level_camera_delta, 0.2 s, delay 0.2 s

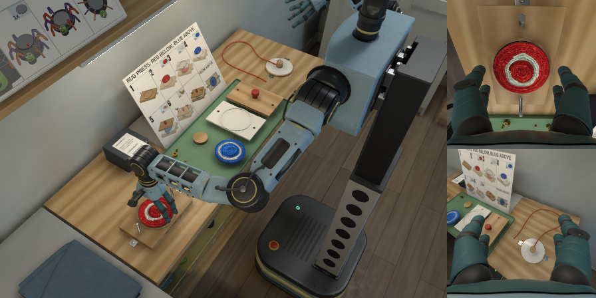R 267 842 1410, -83 56 0, 3 5 100, 112, tips 19 -66 131, 19 66 131, -19 66 131, -19 -66 131. L -210 1077 686, 0 100 0, -84 0 54, 112, tips 19 65 131, 19 -65 132, -19 -64 132, -19 65 131. Base. Camera 1141, 0 76 65, 100 0 0

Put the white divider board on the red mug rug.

R500500500i500500500m500500500r500500500 L533463547501523510499t500507496i500494496m500493496r500506496 B500500500
